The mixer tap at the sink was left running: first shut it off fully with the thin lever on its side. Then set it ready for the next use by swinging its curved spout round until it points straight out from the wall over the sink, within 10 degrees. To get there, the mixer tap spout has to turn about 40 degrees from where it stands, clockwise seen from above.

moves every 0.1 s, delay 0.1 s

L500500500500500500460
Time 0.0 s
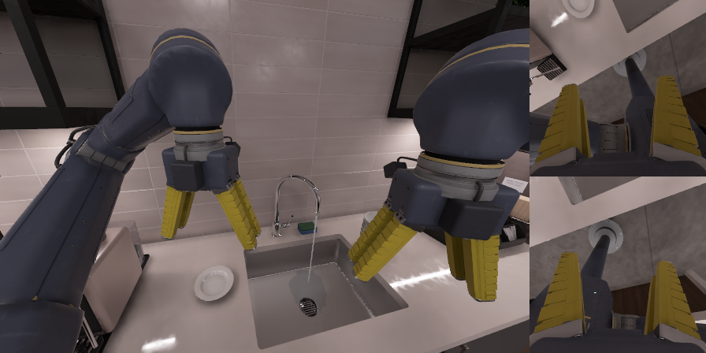C520 R551555295500600500598500479110e632520279 L477550311500600500598500480110e407524350

L503504504501500500460
L507510511503499500460
L513517519505499500500
L518523527506498499460
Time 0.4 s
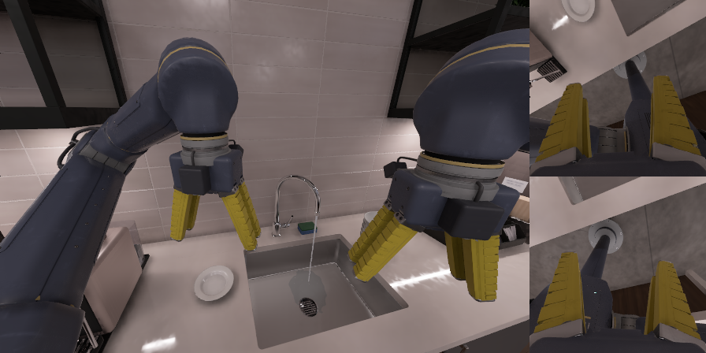C520 R551555295500600500598500479110e632520279 L479552314500600502598500481096e408525350

L522527532508498499460
L524530535509497499460
L525532537510497499460
L524532538510497499460
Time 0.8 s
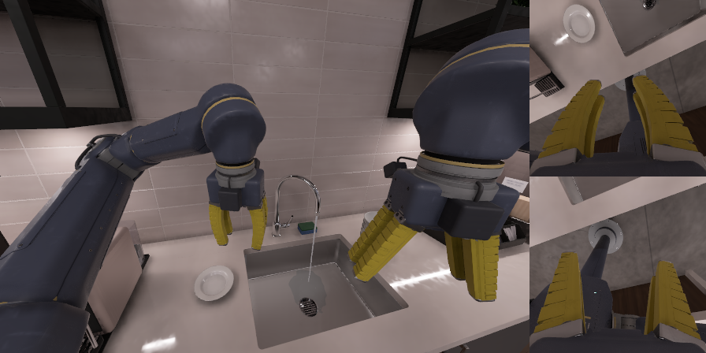C520 R551555295500600500598500479110e632520279 L488564328500599513599502484043e411528353

L524532539510498499464e515515509
L525531538510498499500
L524532538510498499500
L524532538510497499500
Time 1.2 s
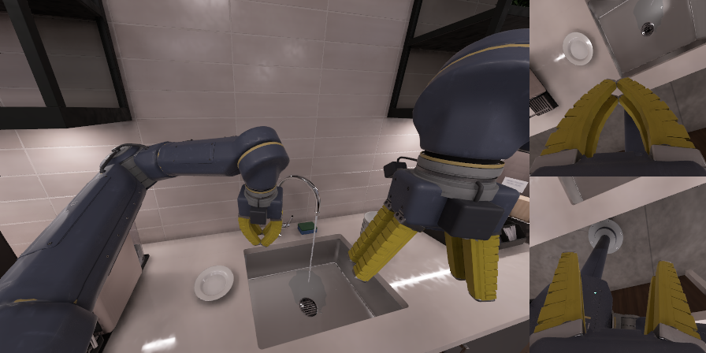C520 R551555295500600500598500479110e632520279 L499578344500597526599503488000e418534356

L524531539510497499500
L524531539510498498500e517519508
L523531540510498498500e517521507
L522531540510498499500e518520507
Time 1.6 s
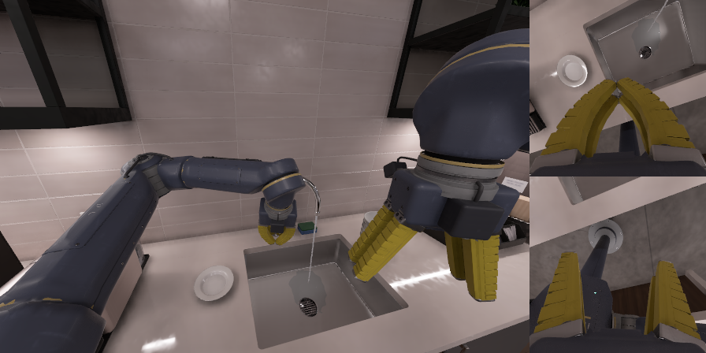C520 R551555295500600500598500479110e632520279 L509591360500593538600503492000e425540359

L522530540510497499500e519512505
L522531540510497499500e520501503
L521530541510498499500e521498502
L521529542510498499500e523497501
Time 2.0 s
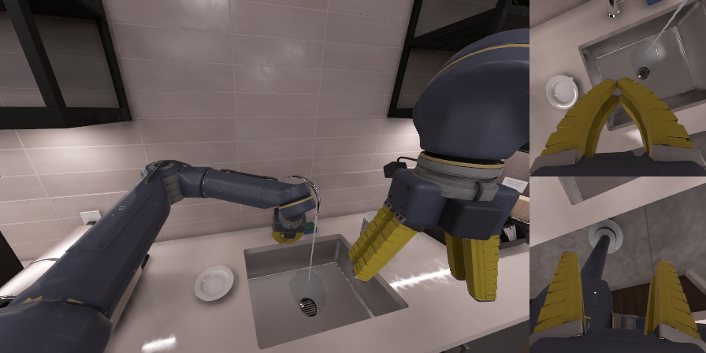C520 R551555295500600500598500479110e632520279 L518604376498587550600504497000e433545361

L520529543510498499500e525498501
L520528544510498498500e527499501
L519528544510498498500e528504501
L517528544509498499500e529506500
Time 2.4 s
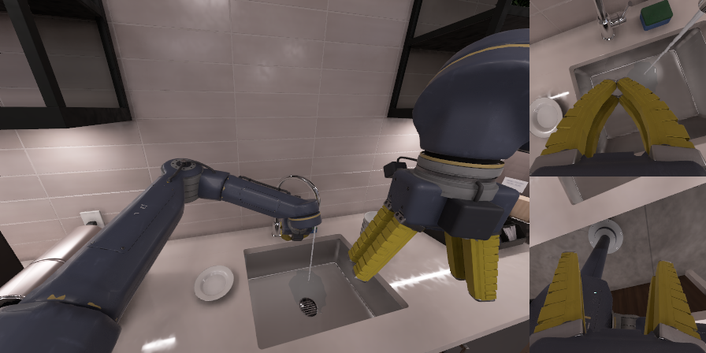C520 R551555295500600500598500479110e632520279 L527616394497579561600503501000e444544362

L515527545509498499500e527515501
L514525546510497499500e525521501
L512525548510497499500e527520499
L511524549510498499500e526522499
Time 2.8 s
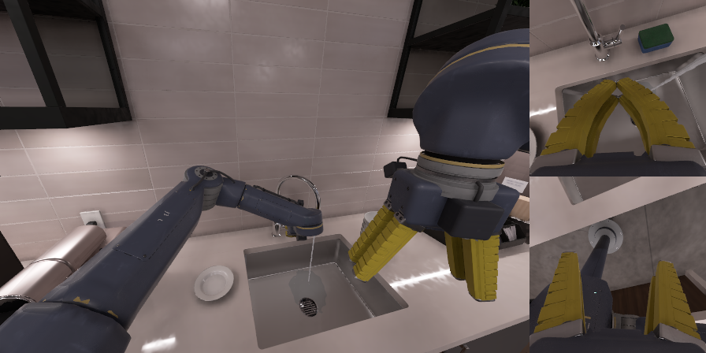C520 R551555295500600500598500479110e632520279 L533628413495571570600502505000e456550362

L507520546508499499500
L503516540
L501511532502500499500
L501507523
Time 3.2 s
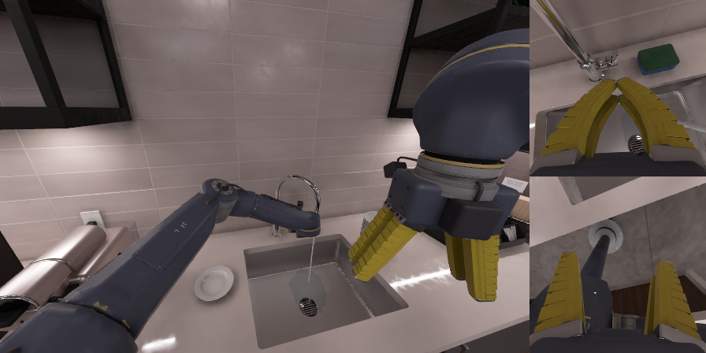C520 R551555295500600500598500479110e632520279 L536636431494565576600501507000e465559361

L500504514501500499500
hold
L500500501
hold
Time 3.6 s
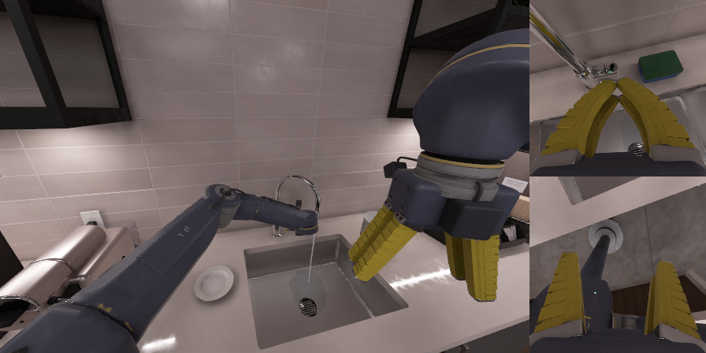C520 R551555295500600500598500479110e632520279 L536637436494565576600500507000e467563361

hold
L499498503
L497495508
L496493513
